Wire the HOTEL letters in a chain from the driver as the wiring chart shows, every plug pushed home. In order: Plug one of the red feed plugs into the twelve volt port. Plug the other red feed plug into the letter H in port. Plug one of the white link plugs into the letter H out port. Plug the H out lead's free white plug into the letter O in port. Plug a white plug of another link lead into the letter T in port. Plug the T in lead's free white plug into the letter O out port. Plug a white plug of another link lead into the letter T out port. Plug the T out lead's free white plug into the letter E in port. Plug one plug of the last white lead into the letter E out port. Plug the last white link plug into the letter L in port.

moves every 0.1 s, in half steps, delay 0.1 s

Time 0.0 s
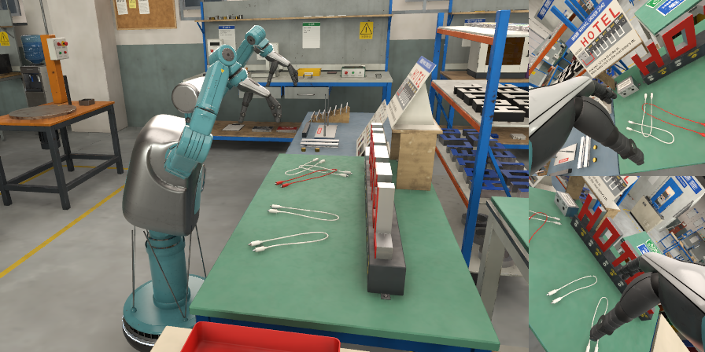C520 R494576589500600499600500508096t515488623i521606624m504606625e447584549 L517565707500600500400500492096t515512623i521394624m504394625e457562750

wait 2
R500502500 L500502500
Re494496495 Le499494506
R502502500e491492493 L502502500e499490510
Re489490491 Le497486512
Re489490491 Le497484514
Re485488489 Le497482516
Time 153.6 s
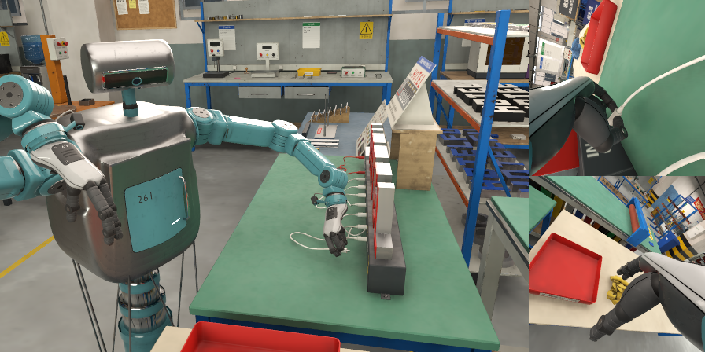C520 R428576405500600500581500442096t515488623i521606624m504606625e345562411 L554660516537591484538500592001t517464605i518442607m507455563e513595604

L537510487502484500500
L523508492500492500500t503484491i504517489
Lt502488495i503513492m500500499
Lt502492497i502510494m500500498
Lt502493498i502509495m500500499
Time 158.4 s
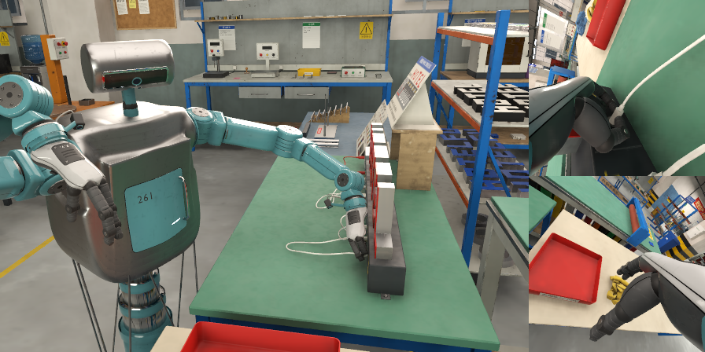C520 R428576405500600500581500442096t515488623i521606624m504606625e345562411 L567661513534593491525500597004t519466605i518439608m507455562e516597594

Lt499505501i500495500m500501504
Lt499504500i499495500m500502507
Li499497500m500501508
L494490503m500501507
L485474507500496500500m500500505
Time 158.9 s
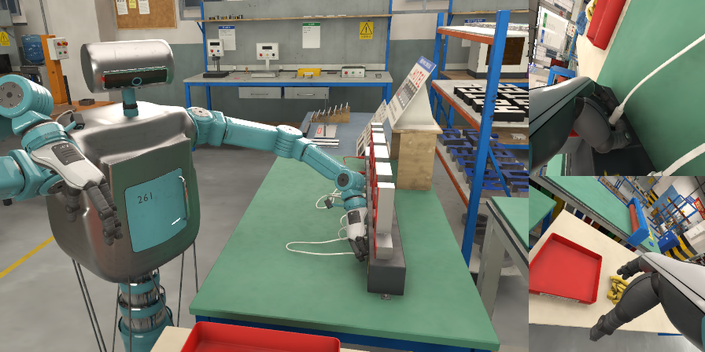C520 R428576405500600500581500442096t515488623i521606624m504606625e345562411 L567661513534594491525500597011t518471606i517434608m507457570e516597594

L472458518500488500500
L457446526500480500500
L447442535500474500500t499506500i499495500
L442442541500472502500t499511501i499489500m500500501
L442448545500472502500t498514504i498486503
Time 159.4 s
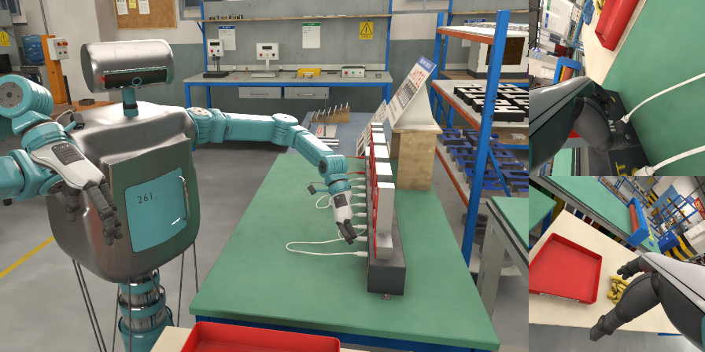C520 R428576405500600500581500442096t515488623i521606624m504606625e345562411 L557648520536593497510500600015t517474606i517432608m507457574e514589606

L442450547500472502500t498510503
L442454545500474502500i499495502
L446458543500476502500
L456466538500480502500
L465474529500486500500
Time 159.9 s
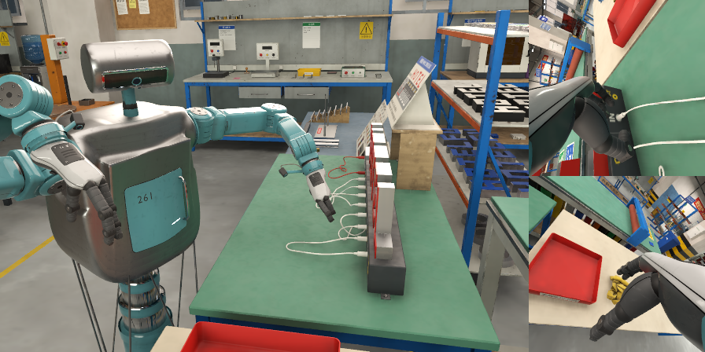C520 R428576405500600500581500442096t515488623i521606624m504606625e345562411 L542636532535593505486500599033t515486609i515420610m507457574e506583621

L476484518
hold
L500500502502500502500
hold
L500500500
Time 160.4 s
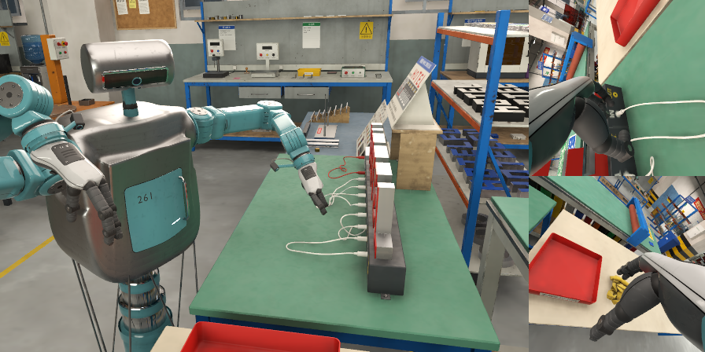C520 R428576405500600500581500442096t515488623i521606624m504606625e345562411 L538633535535594506482500598033t515486609i515420610m507457574e502581626

hold
hold
hold
hold
hold
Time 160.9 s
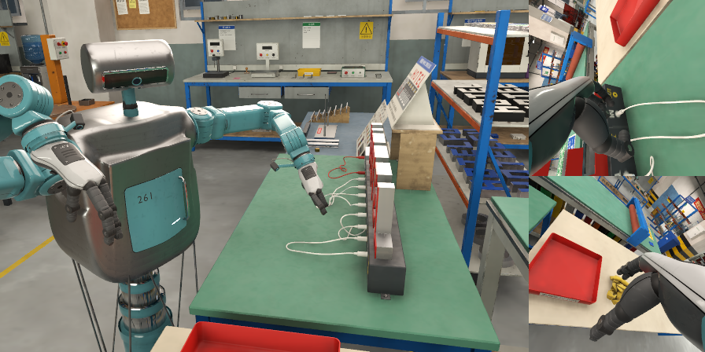C520 R428576405500600500581500442096t515488623i521606624m504606625e345562411 L538633535535594507482500598033t515486609i515420610m507457574e502581626

hold
hold
hold
hold
hold
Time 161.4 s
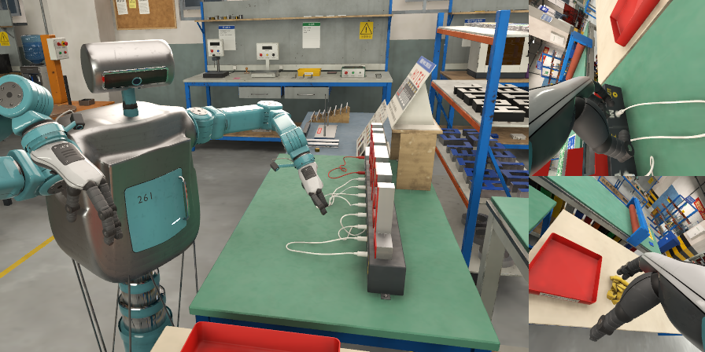C520 R428576405500600500581500442096t515488623i521606624m504606625e345562411 L538633535535594507482500598033t515486609i515420610m507457574e502581626

done
